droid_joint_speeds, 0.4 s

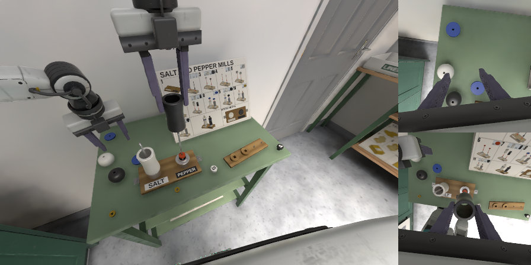R joints 129 10 -102 79 -52 94 54, 428 -12 288, 0 0 -100, 21 -98 0, 49. L joints 113 38 -119 98 -86 73 -96, 524 222 87, 19 9 -98, 46 -89 0, 73. Torso joints 359. Base. Camera 148 -17 469, 68 -14 -72, -21 -98 0

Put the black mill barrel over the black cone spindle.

[-0.19, 0.07, -0.11, 0.32, -0.18, -0.31, 0.14, 0.67, 0.00, 0.00, 0.00, 0.00, 0.00, 0.00, 0.00, 0.43, 0.000, 0.000, 0.000, 0.000]
